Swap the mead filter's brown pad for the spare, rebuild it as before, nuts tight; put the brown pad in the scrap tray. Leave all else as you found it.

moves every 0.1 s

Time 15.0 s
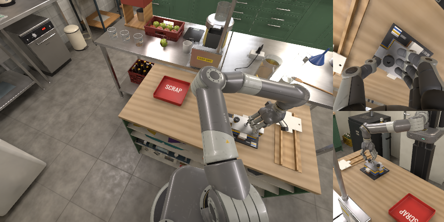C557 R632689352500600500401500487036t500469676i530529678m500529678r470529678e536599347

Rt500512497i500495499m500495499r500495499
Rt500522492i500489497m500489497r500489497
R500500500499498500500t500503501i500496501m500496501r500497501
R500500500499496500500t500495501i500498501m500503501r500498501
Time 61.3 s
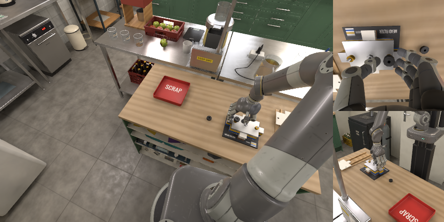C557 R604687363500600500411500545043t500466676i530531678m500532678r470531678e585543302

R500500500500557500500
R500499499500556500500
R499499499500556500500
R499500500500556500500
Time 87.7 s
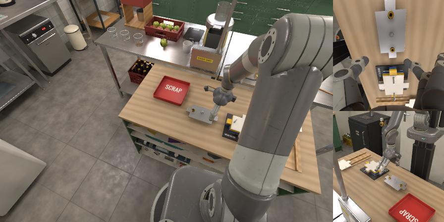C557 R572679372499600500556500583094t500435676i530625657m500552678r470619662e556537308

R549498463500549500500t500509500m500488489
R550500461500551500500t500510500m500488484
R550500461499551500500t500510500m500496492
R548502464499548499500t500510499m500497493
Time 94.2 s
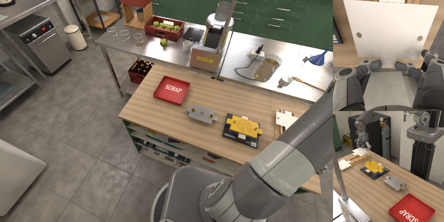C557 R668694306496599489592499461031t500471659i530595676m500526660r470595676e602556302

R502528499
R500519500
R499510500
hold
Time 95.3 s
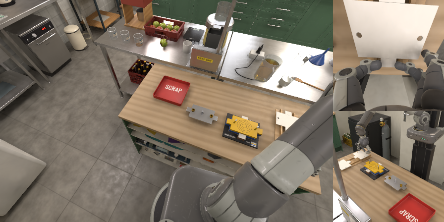C557 R669704305497599489592499462031t500471659i530595676m500526660r470595676e605561304

R500506500
R500509500
R500510500
R500508500501500500500
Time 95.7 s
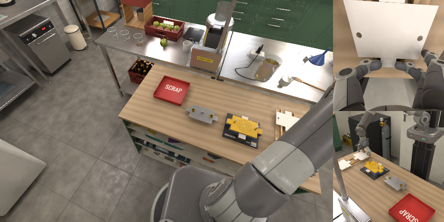C557 R669708305496599490592500462031t500471659i530595676m500526660r470595676e608564304

R500506500
hold
hold
hold
hold
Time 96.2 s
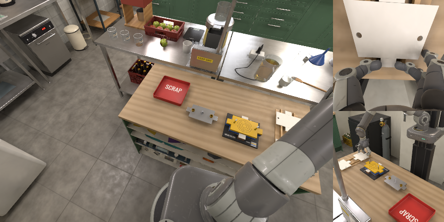C557 R669709306496599491592500462031t500471659i530595676m500526660r470595676e608565304

Rt500508496m500488495
Rt500501500m500499500
Rt500498500m500501500
Rt500497500m500503500
Rt500495500m500505500
Rt500492500i500509496m500508500r500508496
Ri500516492m500507500r500517491
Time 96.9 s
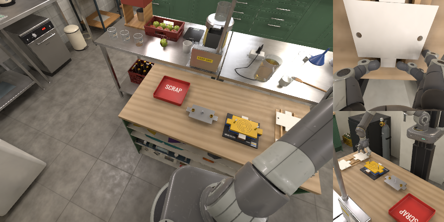C557 R669709306496599491592500462040t500467659i530596675m500530661r470596676e608565304

Rt500496500i500517491r500517490
Ri500516489r500516489
Ri500514489r500513490
Ri500511491r500511491
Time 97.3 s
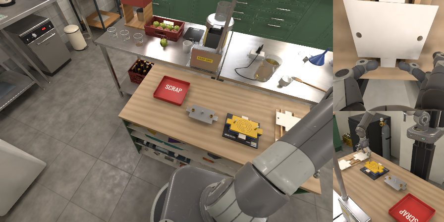C557 R669709306496599491592500462049t500463659i530619661m500535661r470619662e608565304

R500499500i500507494r500507494
R500497500i500504497
R500495500r500502498
R500489500
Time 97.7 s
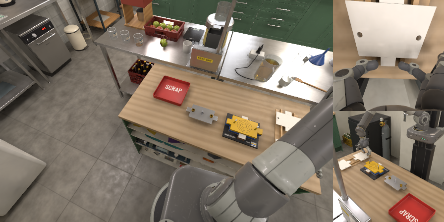C557 R669707305496599491592500462049t500463659i530625657m500535661r470624657e608564303

R500479500
R500470500
R500466499
R498465501500498501500
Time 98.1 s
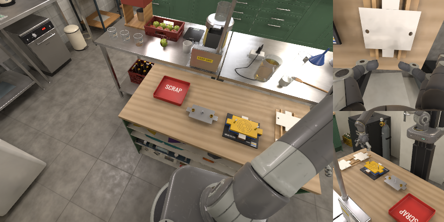C557 R669694305496600491592500462049t500463659i530625657m500535661r470624657e603556301

R495466505500495501500
R490469511500489500500
R483473518500481500500
R475481528501472500500
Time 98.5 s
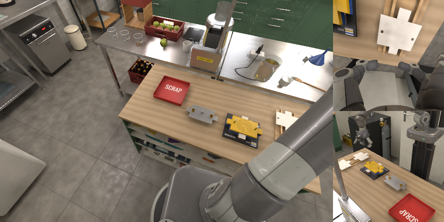C557 R663681312499600491599500484049t500463659i530625657m500535661r470624657e595547298

R466490537502464500500
R460496543502458500500
R458499546502454501500
R457500547502453501500
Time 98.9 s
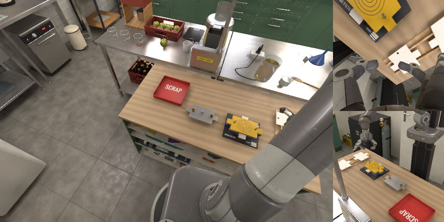C557 R645679331503600495587500549049t500463659i530625657m500535661r470624657e586540297

R458500547503453502500
R459501545503455503500
R462502542502457502500
R468505536501464502500
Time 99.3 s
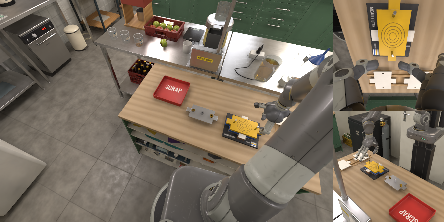C557 R627680351502600500535499594049t500463659i530625657m500535661r470624657e582539298

R476508527501474502500
R486510516501484502500
R494510507501493501500
R498507502501498501500
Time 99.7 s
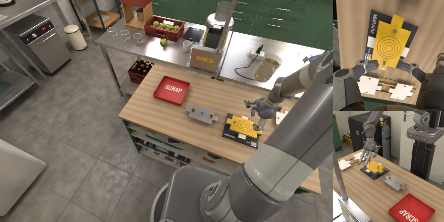C557 R622684357500600501514499599049t500463659i530625657m500535661r470624657e583542301

R499503500
hold
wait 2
Rt500494507i500495504m500507507r500496504
Rt500477517i500485512m500524516r500485512
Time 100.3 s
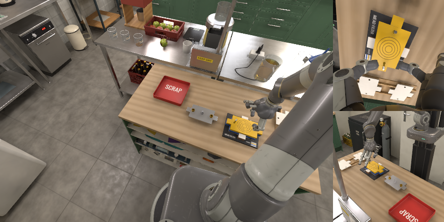C557 R622684357500600501515499599049t500463659i530625657m500535661r470624657e584542301

Rt500463519i500474518m500543518r500474518
Rt500455511i500471517m500546510r500471517
Rt500465502m500530502r500479511
Rm500513498
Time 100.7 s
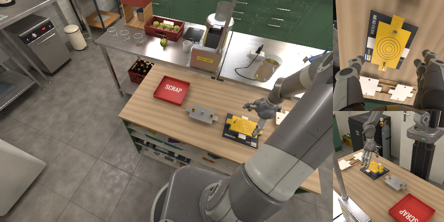C557 R622684357500600501515499599148t500415678i530594677m500587679r470595676e584542301

Rt500492498
Rt500497499
Rt500500498i500500499m500506498r500501499
Rt500495496m500506498r500496501
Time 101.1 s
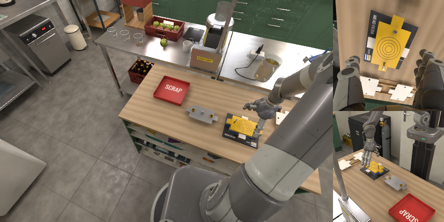C557 R622684357500600501515499599152t500408676i530591678m500591678r470591678e584542301

Ri500500499
Rt500497498i500497500r500495501
Rt500501499i500496500r500495500
Ri500496500r500495500
Rt500502500i500495500r500494500
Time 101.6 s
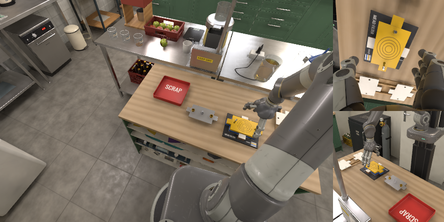C557 R622684357500600501515499599152t500406673i530587677m500595676r470583679e584542301

Rt500504501i500494501r500493501
Rt500505501i500494501r500493501
Ri500494500r500493500
Rt500505501i500494500r500494500
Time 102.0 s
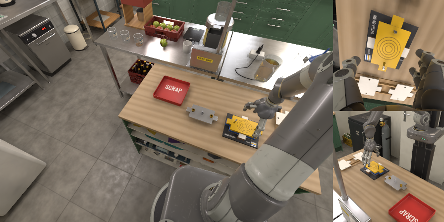C557 R622684357500600501515499599152t500411674i530579678m500595676r470575680e584542301

Rt500505501i500495500r500494500
Rt500506501r500494500
R500501500t500506501r500494500
R500504500500500499500t500506500r500494499
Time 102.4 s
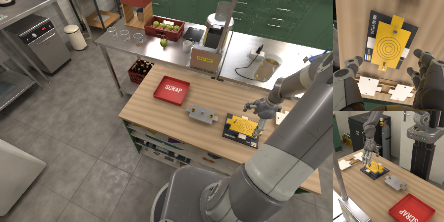C557 R622684357500600501515499599152t500417675i530575678m500595676r470568679e584542301

R500508500t500506500r500495499
R499516500t500506500r500495499
R499522500
R500524500
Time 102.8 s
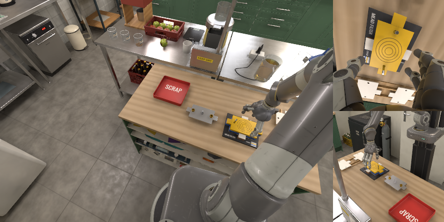C557 R622691357500600501515499599148t500424676i530575678m500595676r470561678e586546305

R500523500
R500518500
R500512500
R500508500
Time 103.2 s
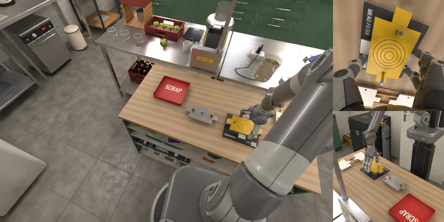C557 R622699357500600501515499599147t500425676i530575678m500595676r470561678e589550308

R500506500
hold
hold
hold
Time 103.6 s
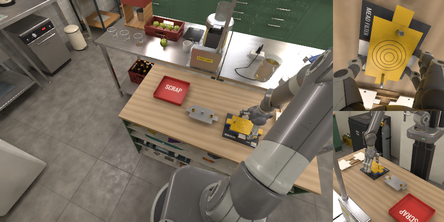C557 R622701357500600501515499599147t500425676i530575678m500595676r470561678e589551309

hold
Rt500510500i500491500r500489499
Rt500526503i500482502r500483500
Rt500527503i500482502r500484500
Rt500527502i500482502r500485500
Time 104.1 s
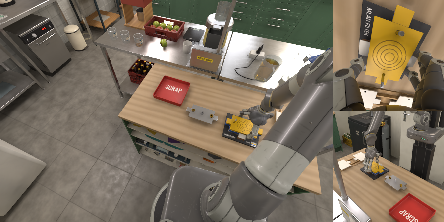C557 R622701357500600501515499599140t500432677i530569679m500595676r470555678e589551309

R500501501t500527501i500482501r500483498
Rt500528501
hold
Rr500483499
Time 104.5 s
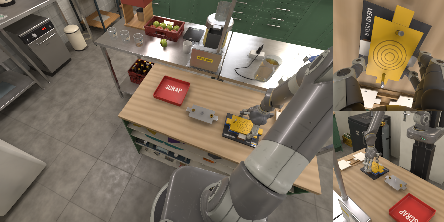C557 R622700357500600500515500599139t500433678i530569679m500595676r470555678e589551309

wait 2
R500501500
R500500500501500499500
R500500500
R500499500
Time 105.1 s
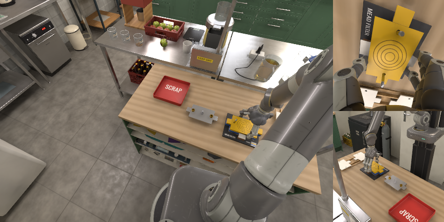C557 R622700357501600500515500599139t500434678i530570678m500595676r470555678e588551309

R500498500
R500497500500500500500
hold
hold
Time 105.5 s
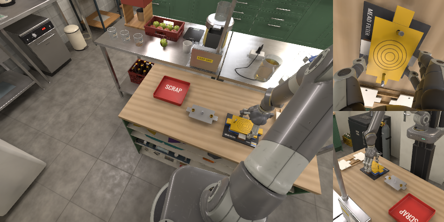C557 R622700357501600500515500599139t500434679i530570678m500595676r470555678e588550309

hold
R500496500
R500493500499500500500
R500489499
R500487499499500501500
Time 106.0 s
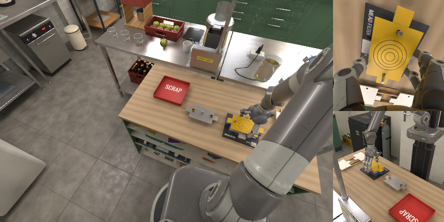C557 R621697357501600499515500599138t500434679i530570678m500595676r470555678e587549308

R501485499
R501483500
R500483501
R499484500
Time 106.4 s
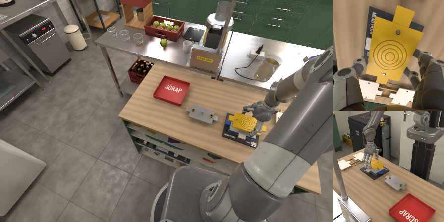C557 R622690357500600499515501599138t500434679i530570678m500595676r470555678e585545305

R500484500
R500483500
R501485499
R504488497
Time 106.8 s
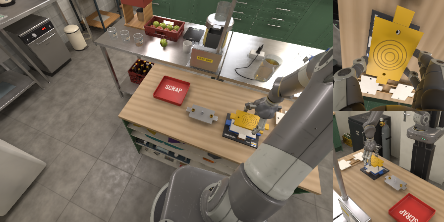C557 R622683356500600499515501599138t500434679i530570678m500595676r470555678e583542302

R512492492
R521494486
R531496479500501500500
R539497475
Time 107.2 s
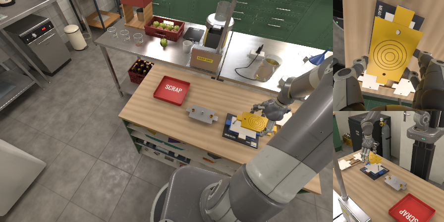C557 R631680350501600499516501599138t500434679i530570678m500595676r470555678e586541298

R542499472
R543500471
R543500471
R543499471
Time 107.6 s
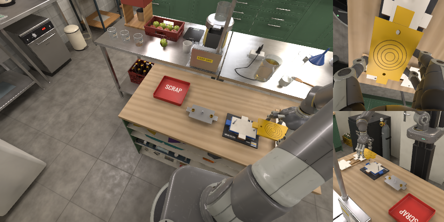C557 R650680338500600499516501599138t500434679i530570678m500595676r470555678e595543292

R543499472e523508485
R543501472
R541505473
R535511476
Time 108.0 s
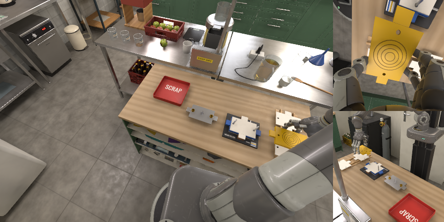C557 R669682326500600499516501599138t500434679i530570678m500595676r470555678e605549286

R527520482
R520527487
R512529492
R506527497
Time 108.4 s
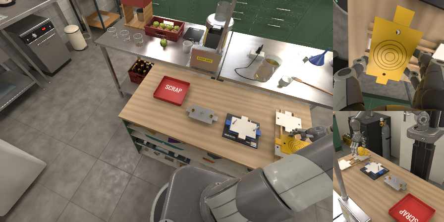C557 R678693319500600499516501599138t500434679i530570678m500595676r470555678e614557285

R501520499
R500512500
R499505500
hold
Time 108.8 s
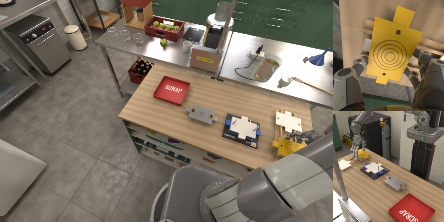C557 R679699319500600499516501599138t500434679i530570678m500595676r470555678e616561287

hold
R500499500
hold
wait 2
R500502500
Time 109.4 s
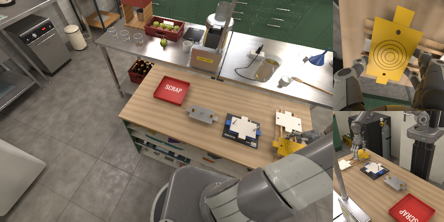C557 R679699319501600499516501599138t500434679i530570678m500595676r470555678e616561287

R500506500500501501500
R500509501
R501509501
R500507500
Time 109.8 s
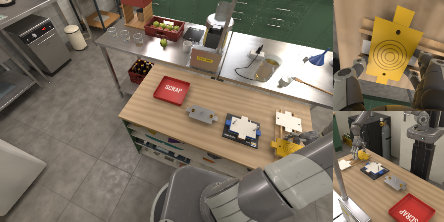C557 R679704319500600499517501599138t500434679i530570678m500595676r470555678e618564287

R500505500
hold
hold
R500501500499500501500i500489501r500489500
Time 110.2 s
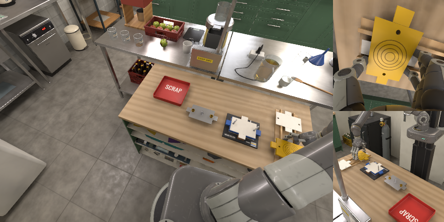C557 R679704319500600499517501599138t500434679i530570678m500595676r470555678e619565288

Rt500519502i500496501m500499500r500498501
Rt500501504i500518499m500498501r500524501
Rt500483500i500533493m500496501r500552489
Rt500475497i500543483m500496501r500553486
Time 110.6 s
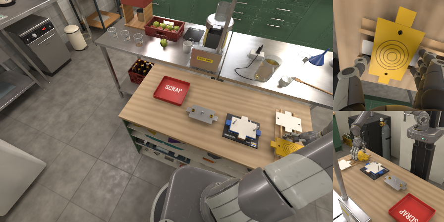C557 R679704319499600498517502599140t500429681i530596675m500592677r470592676e619565288

Rt500473494i500529486m500497501r500539483
Ri500516489r500522485
Ri500511491r500513490
Rm500498501
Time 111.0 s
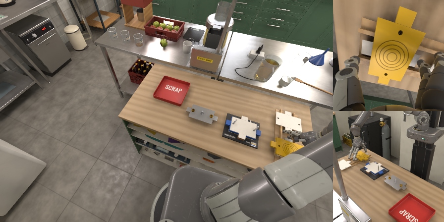C557 R679704319499600498517502599152t500408676i530621660m500592677r470624658e619565288

Rt500504500
R499495500t500512500
R499488500t500512500
R499477500500501500500t500510499
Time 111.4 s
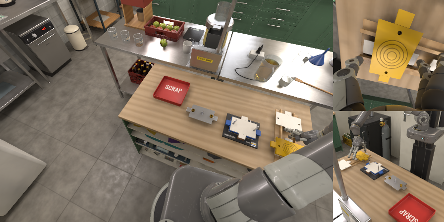C557 R679701319499600498517502598148t500419676i530624657m500591678r470625657e618564287

R499468500500502500500t500508499
R495465502500504500500t500507500
R489465504500508500500t500506500
R480469507500514500500t500505500
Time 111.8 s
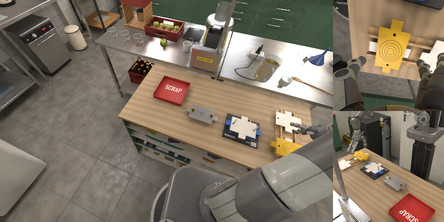C557 R676686320500600499527501596140t500427676i530624657m500591678r470625657e611554286

R472474510500521500500t500504500
R461483513500529501500t500503500
R453491516500536501500t500503500
R448497518499539500500
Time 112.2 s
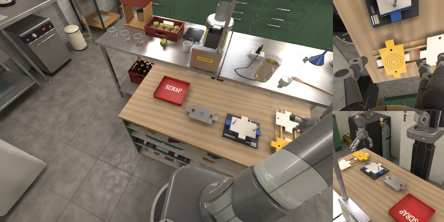C557 R660679326499600500563501578137t500430676i530624657m500591678r470625657e597544290

R446499519499540500500t500502500
R446500519500541500500t500502500
R446500518500541500500t500502500
R446501518500541500500t500499500
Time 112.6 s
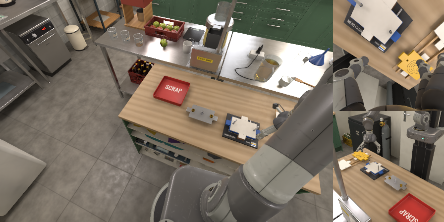C557 R633679335500600500599500517135t500433676i530624657m500591678r470625657e581537296

R446502518500541500500t500497501i500498502m500489504r500498501
R451504517500537500500t500496500i500501500m500494500r500499500
R462508513500528500500t500503500m500490499
R475510508500519500500m500493498r500502499
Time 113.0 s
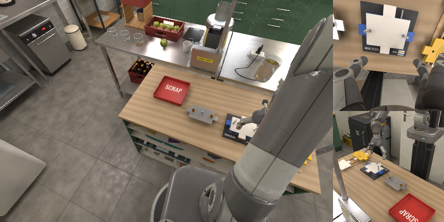C557 R615681341500600500596500470128t500430676i530625657m500582679r470623657e566535302

R488510504500510501500m500491499
R495508502500504501500t500503500i500501499m500489500
Rt500503500m500489500
Rt500504500m500489500
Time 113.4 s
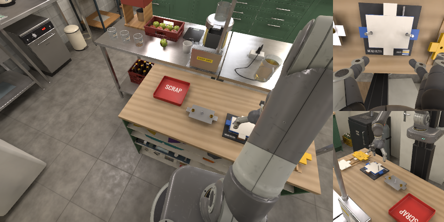C557 R611684342500600500592500461109t500435676i530623659m500567678r470625657e565537304

Rt500505500m500489500
Rt500505500m500489500
Rt500506500m500489500
Rt500506500m500489500
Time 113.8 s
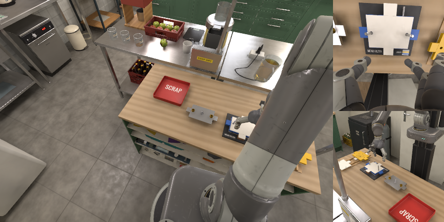C557 R611684342500600500592500461091t500440676i530623659m500554678r470625657e565536304

Rt500507500m500488496
Rt500507500m500488491
Rt500508500m500488485
Rt500508498m500495493
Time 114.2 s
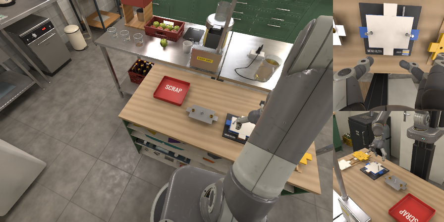C557 R611684342500600500592500461067t500448676i530623659m500538667r470625657e565536304

Rt500511490m500496493
Rt500512486m500498495
Rt500513487m500497499
Rt500514496i500499501m500484493r500497503
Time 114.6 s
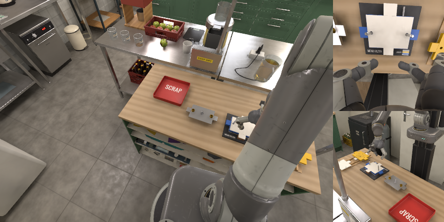C557 R611684342500600500592500461049t500463663i530623659m500535663r470625657e565536304

Rt500498501i500502498m500500499r500499500
Rt500497497r500500499
Rt500497495m500508501r500502498
R500503500t500498496i500503497
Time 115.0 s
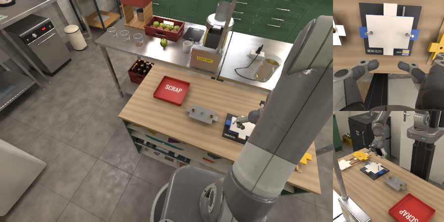C557 R611684342500600500592500461047t500464660i530622659m500534661r470624657e565536304

R501507500500499500500t500499500
R501516500t500499500
R501525500
R500530500
